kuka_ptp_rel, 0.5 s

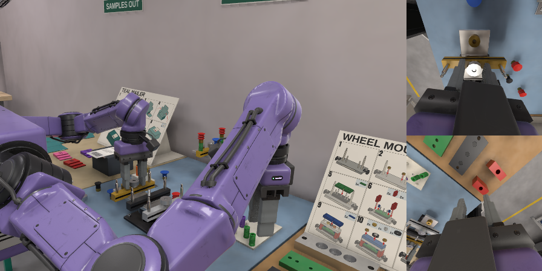R joints 142 97 65 108 -16 -160 119, 370 -497 171, 0 0 -100, -58 -82 0, 38. L joints 80 8 109 101 -43 -140 -135, 388 -58 96, -1 0 -100, 99 -15 -1, 38. Torso joints 675. Base. Camera -80 -779 477, 69 67 -27, 70 -71 4

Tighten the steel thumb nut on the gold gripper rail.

R: PTP_REL {A1 0.06, A2 0.05, A3 -0.10, A4 0.05, A5 -0.15, A6 0.12, A7 -0.10}
L: PTP_REL {A1 12.18, A2 2.67, A3 -10.70, A4 0.13, A5 -1.03, A6 17.73, A7 48.25}
